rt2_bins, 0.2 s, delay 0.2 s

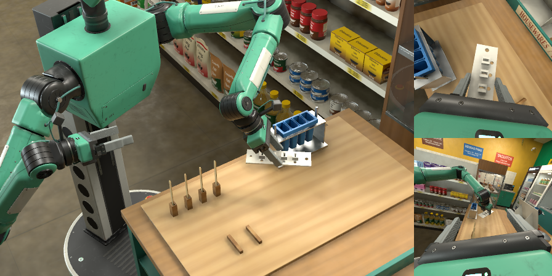R 425 -283 376, 39 92 -7, 86 -34 38, 110. L 663 82 166, 48 30 -82, 52 -85 0, 57. Base. Camera 1349 -999 1316, -51 57 -64, 78 63 -5

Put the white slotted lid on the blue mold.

0 128 128 128 128 128 128 0 124 141 132 128 128 157 136 128 128 128
